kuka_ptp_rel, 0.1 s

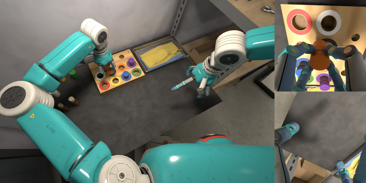R joints 137 26 -115 101 138 -54 55, 370 1 172, 1 0 -100, 95 30 1, 92, tips 0 -53 123, 96 0 108, 0 52 123, -96 0 109. L joints 62 72 -52 96 -91 93 111, 481 387 103, 0 -1 -100, 27 96 -1, 26, tips 0 19 123, 21 0 123, 0 -20 123, -19 0 123. Torso joints 400. Base. Camera 122 248 642, 41 -3 -91, 2 -100 4

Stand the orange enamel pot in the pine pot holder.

R: GRIP(92.4)
L: PTP_REL {A1 1.17, A2 -2.27, A3 -0.46, A4 -1.77, A5 -0.74, A6 0.30, A7 0.04}
L: GRIP(11.9)
